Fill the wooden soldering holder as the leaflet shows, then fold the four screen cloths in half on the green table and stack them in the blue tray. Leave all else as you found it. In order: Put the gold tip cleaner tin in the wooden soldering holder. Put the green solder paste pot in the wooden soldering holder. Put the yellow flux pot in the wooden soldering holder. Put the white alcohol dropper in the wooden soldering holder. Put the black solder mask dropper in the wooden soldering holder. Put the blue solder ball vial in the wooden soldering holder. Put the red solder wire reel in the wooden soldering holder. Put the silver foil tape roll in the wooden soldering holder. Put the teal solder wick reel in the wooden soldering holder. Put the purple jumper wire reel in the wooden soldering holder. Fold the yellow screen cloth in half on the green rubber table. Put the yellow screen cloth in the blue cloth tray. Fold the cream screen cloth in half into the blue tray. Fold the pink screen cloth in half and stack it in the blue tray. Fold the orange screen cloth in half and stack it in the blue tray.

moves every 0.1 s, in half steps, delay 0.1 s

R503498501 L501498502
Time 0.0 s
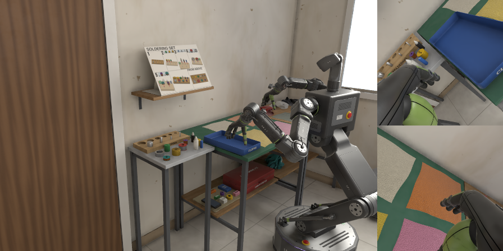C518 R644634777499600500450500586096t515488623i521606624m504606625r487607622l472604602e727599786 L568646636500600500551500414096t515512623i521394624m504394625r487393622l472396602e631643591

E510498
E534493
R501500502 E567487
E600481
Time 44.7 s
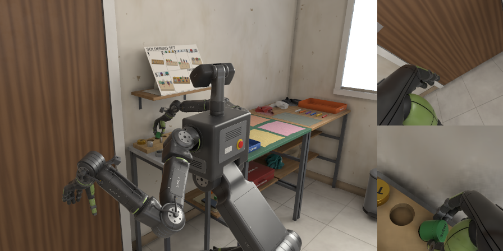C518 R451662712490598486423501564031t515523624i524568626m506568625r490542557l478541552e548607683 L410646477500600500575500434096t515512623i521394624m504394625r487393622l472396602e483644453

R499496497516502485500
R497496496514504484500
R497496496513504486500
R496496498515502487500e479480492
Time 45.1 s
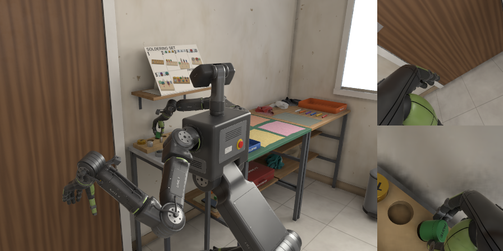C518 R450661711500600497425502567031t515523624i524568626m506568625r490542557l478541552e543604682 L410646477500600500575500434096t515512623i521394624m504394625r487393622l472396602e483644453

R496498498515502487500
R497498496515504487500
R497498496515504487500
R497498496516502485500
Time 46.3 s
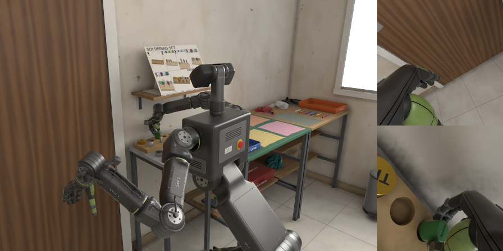C518 R448661709530592526431502572031t515523624i524568626m506568625r490542557l478541552e526599675 L410646477500600500575500434096t515512623i521394624m504394625r487393622l472396602e483644453

hold
R502498501500500500500
hold
hold
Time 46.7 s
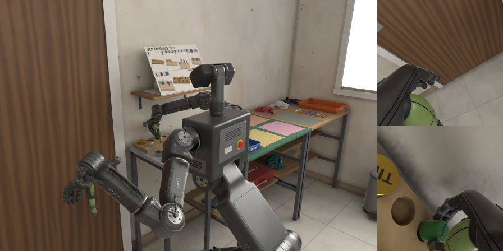C518 R448661709532591528431501572031t515523624i524568626m506568625r490542557l478541552e526599674 L410646477500600500575500434096t515512623i521394624m504394625r487393622l472396602e483644453

R503502499
R504504500
R504508502
R502508501
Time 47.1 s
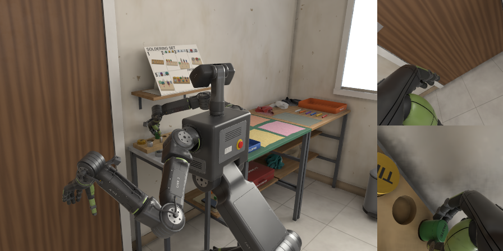C518 R449662709531591528431501572030t515523624i524568626m506568625r490542557l478541552e526600674 L410646477500600500575500434096t515512623i521394624m504394625r487393622l472396602e483644453

R502508501
R503496504
R503494504m500499501
hold
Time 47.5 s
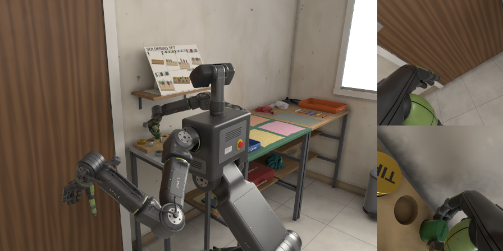C518 R449662709531591528431501572030t516523624i524568626m506568625r490542557l478541552e526600674 L410646477500600500575500434096t515512623i521394624m504394625r487393622l472396602e483644453

hold
hold
hold
hold
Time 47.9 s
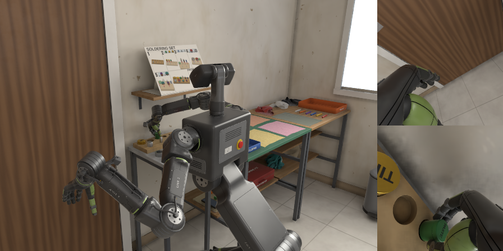C518 R449662709531591528431501572030t515523624i524568626m506568626r490542557l478541552e526600674 L410646477500600500575500434096t515512623i521394624m504394625r487393622l472396602e483644453

R501502503
R499504502
R501506503
R501508503
R501498503
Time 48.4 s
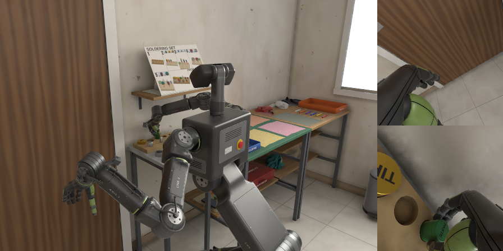C518 R448663709531591528431501572030t515522624i524568626m506567626r490542557l478541552e525600674 L410646477500600500575500434096t515512623i521394624m504394625r487393622l472396602e483644453

hold
R503498504
hold
hold
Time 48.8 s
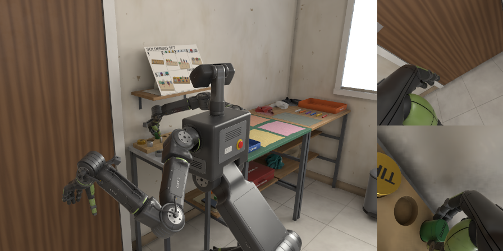C518 R448663709531591528431501572030t515522624i524568626m506567626r490542557l478541552e525600674 L410646477500600500575500434096t515512623i521394624m504394625r487393622l472396602e483644453

hold
hold
R503500504498500504500
R503498504495500506500
R503498504494500508500
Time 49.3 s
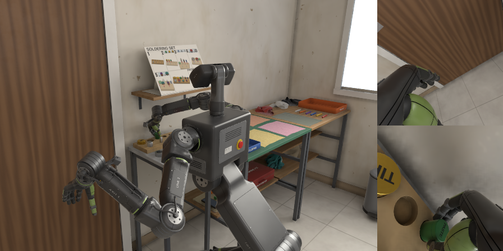C518 R448663709529592527431501572030t515522624i524568626m506567626r490542557l478541552e527600675 L410646477500600500575500434096t515512623i521394624m504394625r487393622l472396602e483644453

R503498504494500508500
R503500504494500508500
R503500504493500510500t499508499m500498499
R503502504493500510500
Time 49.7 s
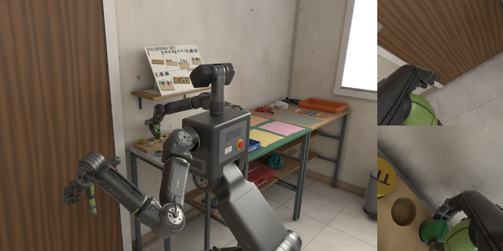C518 R449663710522595522431499572030t515522624i524568626m506567625r490542557l478541552e530600676 L410646477500600500575500434096t515512623i521394624m504394625r487393622l472396602e483644453

R505502504496500509500
R504504502497500505500
R503508504
R503510504
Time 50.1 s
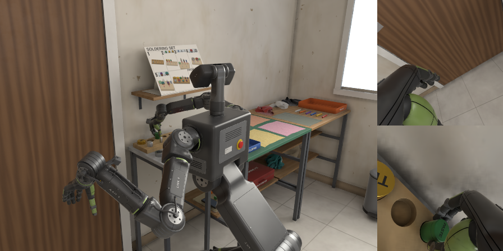C518 R449663709519596520431498572030t514522624i524567626m506567625r490542557l478541552e532601677 L410646477500600500575500434096t515512623i521394624m504394625r487393622l472396602e483644453

R501498503
R503496504
Rt502508499m500500499
hold
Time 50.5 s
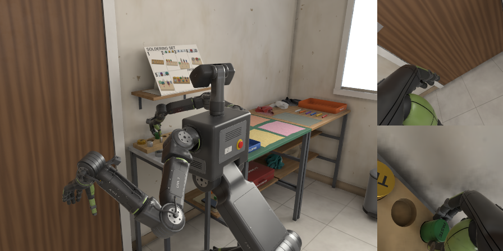C518 R449663709519596520431499572030t515522625i524568626m506567625r490542557l478541552e532601678 L410646477500600500575500434096t515512623i521394624m504394625r487393622l472396602e483644453

hold
hold
hold
R503500504
hold
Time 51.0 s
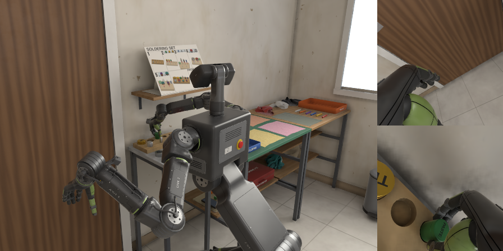C518 R449663710519596520431498572030t515522625i524568626m506567624r490542557l478541552e532601677 L410646477500600500575500434096t515512623i521394624m504394625r487393622l472396602e483644453

hold
hold
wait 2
R500500500
R501500498
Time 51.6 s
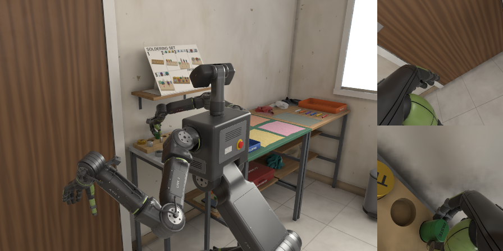C518 R449663710519596520431498572030t515522625i524568626m506567624r490542557l478541552e532601677 L410646477500600500575500434096t515512623i521394624m504394625r487393622l472396602e483644453

R501502498
R501504498
R500504500
R502506501
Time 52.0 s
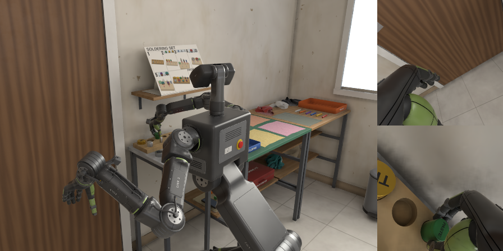C518 R449663709519596520431499573030t515523625i524568626m506567624r490542557l478541552e532601677 L410646477500600500575500434096t515512623i521394624m504394625r487393622l472396602e483644453

R502506501
R502506501
R502504501
R502502501
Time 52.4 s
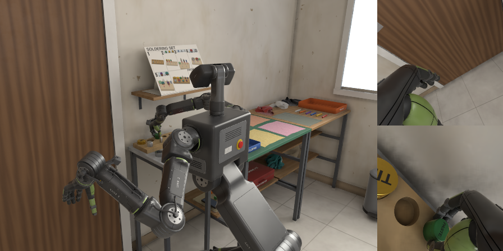C518 R449665709519596520431499573030t515523625i524568626m506567624r490542557l478541552e532601677 L410646477500600500575500434096t515512623i521394624m504394625r487393622l472396602e483644453

R502502501
hold
hold
Rt500505499i500496499m500500501
Rt500501500i500499500m500500501
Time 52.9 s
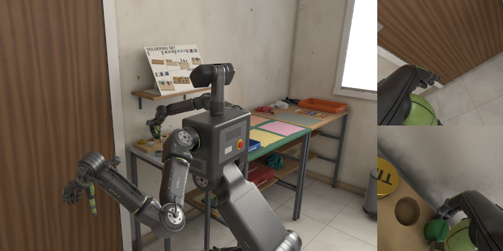C518 R449665709519596521431498573031t515522625i524568626m506568625r490542557l478541552e532602677 L410646477500600500575500434096t515512623i521394624m504394625r487393622l472396602e483644453

Rt500498500i500502500m500501500
Rt500497500i500504500m500504499
Rt500494500i500509500m500507500r500500501l500500501
Rt500491500i500515500m500510500r500498503
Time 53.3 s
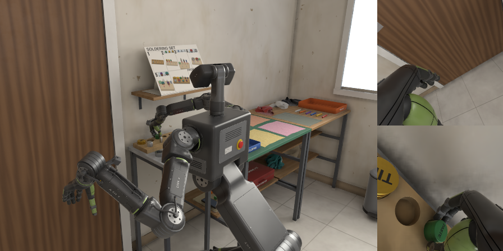C518 R449665709519596521431498572038t515519625i523571625m506572625r490542558l478541552e532602677 L410646477500600500575500434096t515512623i521394624m504394625r487393622l472396602e483644453

Rt500494500i500515500m500508501r500498504l501497503
Ri500511499m500505500r500498504l501499503
Rr500498503
Ri500498500r500500502l500500502
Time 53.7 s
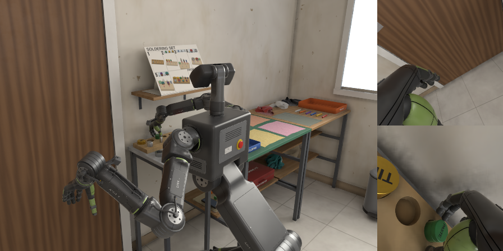C518 R449665709519596520431499573055t515513625i523586625m506580625r490539563l478540556e532602677 L410646477500600500575500434096t515512623i521394624m504394625r487393622l472396602e483644453

Rt500501500i500495501r500500502
Ri500495500r500500502l500500502
Ri500497500r500500502
Rl500500502
Ri500498500r500501501
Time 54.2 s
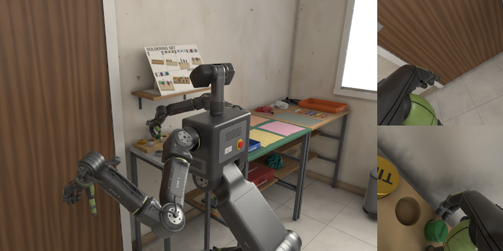C518 R449665709519596520431499573052t515513625i523582625m506580625r490540566l478540559e532602677 L410646477500600500575500434096t515512623i521394624m504394625r487393622l472396602e483644453

hold
Ri500498500l501499501
R503492499501500503500i500497500
R503484499505500504500
R505476498506500507500
R509474495507500510500i500501500
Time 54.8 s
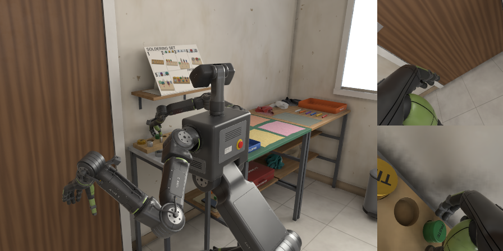C518 R449663709517596522431496572051t515513625i523579625m506580625r490540566l479539560e534600678 L410646477500600500575500434096t515512623i521394624m504394625r487393622l472396602e483644453

R517474492508498515500
R523478489510498520500
R528480487510498525500
R534480485508496526500
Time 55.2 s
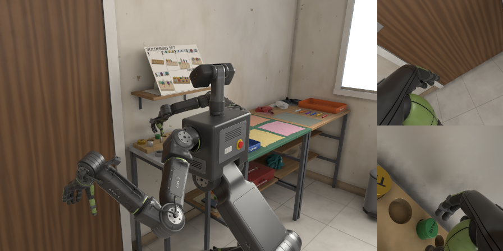C518 R452658707505595529432482571052t515513625i523580625m506580625r490540566l479539560e544599681 L410646477500600500575500434096t515512623i521394624m504394625r487393622l472396602e483644453

R543480483502494523500
R553480485498490519500
R563484488493486514500
R571486489490484511500
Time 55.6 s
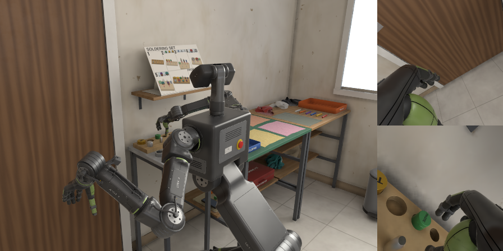C518 R461654704488594531432469567052t515513625i523580625m506580625r490540566l479539560e562600684 L410646477500600500575500434096t515512623i521394624m504394625r487393622l472396602e483644453

R573486490489484510500
R571486489488484507500
R570486491487484505500
R570484493486484502500
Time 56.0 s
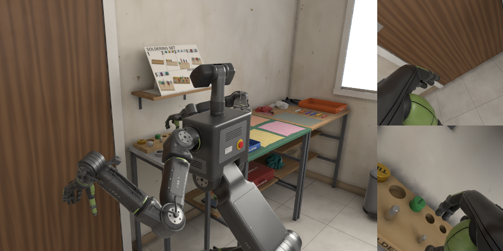C518 R479650701477595520425470560052t515513625i523580625m506580625r490540566l479539560e584601681 L410646477500600500575500434096t515512623i521394624m504394625r487393622l472396602e483644453

R568480497486486498500
R566480496486486493500
R564480495484486492500
R566480496484486492500
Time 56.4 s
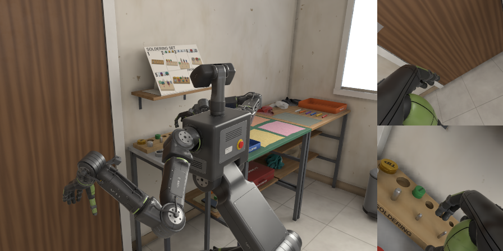C518 R492647699478597509419477555052t515513625i523580625m506580625r490540566l479539560e600602675 L410646477500600500575500434096t515512623i521394624m504394625r487393622l472396602e483644453

R566480496486486491500
R562484494486486491500
R557490491486488491500
R550492493488490492500
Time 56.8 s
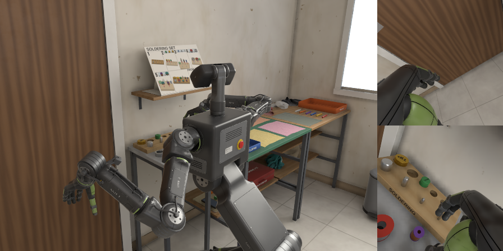C518 R506643697483599497413487548052t515513625i523580625m506580625r490540566l479539560e610605669 L411646477500600500575500434096t515512623i521394624m504394625r487393622l472396602e483644453

R537496495492492494500
R523498498493494497500
hold
R502500501
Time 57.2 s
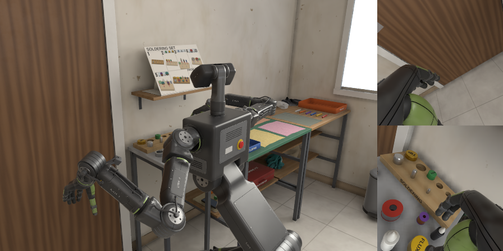C518 R514642696487599490411493544052t515513625i523580625m506580625r490540566l479539560e613607667 L411646477500600500575500434096t515512623i521394624m504394625r487393622l472396602e483644453

hold
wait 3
R496502503
R496502505
hold
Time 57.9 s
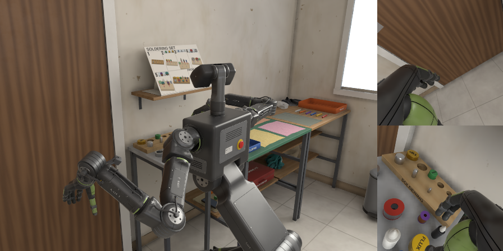C518 R514642696487599490411493544052t515513625i523580625m506580625r490540566l479539560e613607667 L411646477500600500575500434096t515512623i521394624m504394625r487393622l472396602e483644453

hold
hold
R497506501e499506502 L499506502e500506500
R497520501e499520502 L499520502e500520500
R499538502e500536500 L499536502e500536500
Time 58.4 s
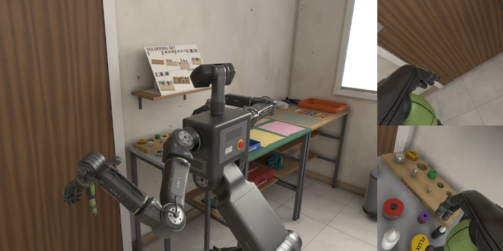C518 R513643696487599490411493544052t515513625i523580625m506580625r490540566l479539560e613608667 L411647477500600500575500434096t515512623i521394624m504394625r487393622l472396602e484646453

R499548502e500544500 L497546501e502544501
R499550502e500544500 L497550501e504548502
R499544502e500542500 L499546502e502544501
R499536502e500542500 L499534502e498540499
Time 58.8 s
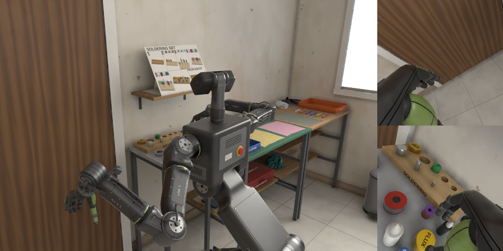C518 R513654696487599490410493544052t515513625i523580625m506580625r490540566l479539560e613618667 L410657477500600500575500434096t515512623i521394624m504394625r487393622l472396602e484656454

R497518501e499530502 L499516502e495524497
R497504501
hold
hold
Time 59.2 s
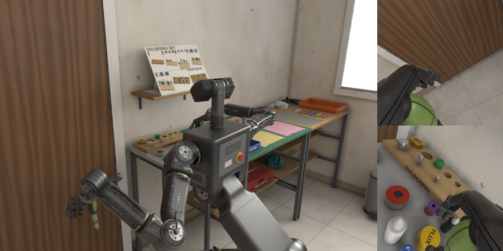C518 R513657696487599490411493544052t515513625i523580625m506580625r490540566l479539560e613621667 L411661477500600500575500434096t515512623i521394624m504394625r487393622l472396602e483659453

R499502502501500498500
Rt500498500i500502500m500503500
R500502500500502500500t500495500i500505500m500505500
R499506502500504500500
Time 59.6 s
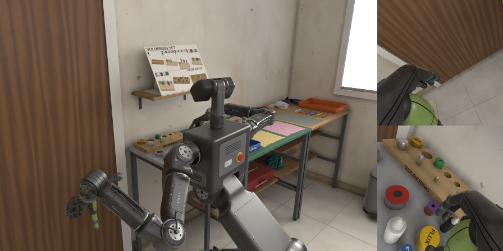C518 R513657696488599491411493544054t515513625i523581625m506582625r490540566l479539560e613621667 L411661477500600500575500434096t515512623i521394624m504394625r487393622l472396602e483659453

R501512503499508497500
R501516503499510497500
R501516503501510498500
R500516504501510498500
